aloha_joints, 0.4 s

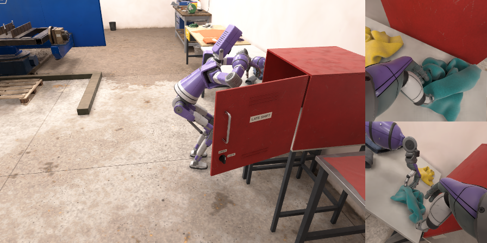R joints 151 70 -70 138 96 -88 54, 399 -177 1023, 5 2 -100, 96 29 5, 62, tips 15 8 125, 21 85 125, 4 85 126, -13 86 122. L joints 121 23 -79 78 100 -70 35, 556 -52 861, -53 -29 -80, -79 52 34, 37, tips 15 -21 124, 21 -73 126, 4 -72 125, -13 -73 122. Torso joints 261. Base. Camera -40 -2205 1742, -5 87 -50, 100 6 0
[2.112, 0.394, -1.370, 1.364, 1.745, -1.217, 0.610, 0.38, 0.015, -0.021, 0.124, 0.021, -0.073, 0.126, 0.004, -0.072, 0.125, -0.013, -0.073, 0.122, 2.633, 1.220, -1.220, 2.403, 1.671, -1.536, 0.950, 0.64, 0.015, 0.008, 0.125, 0.021, 0.085, 0.125, 0.004, 0.085, 0.126, -0.013, 0.086, 0.122, 0.261, 0.000, 0.000, 0.000]

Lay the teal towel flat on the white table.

[2.105, 0.398, -1.374, 1.375, 1.738, -1.208, 0.616, 0.38, 0.015, -0.021, 0.125, 0.021, -0.073, 0.125, 0.004, -0.073, 0.125, -0.013, -0.073, 0.122, 2.632, 1.220, -1.221, 2.404, 1.670, -1.535, 0.950, 0.65, 0.015, 0.009, 0.125, 0.021, 0.085, 0.125, 0.004, 0.084, 0.126, -0.013, 0.085, 0.122, 0.262, 0.000, 0.000, 0.000]
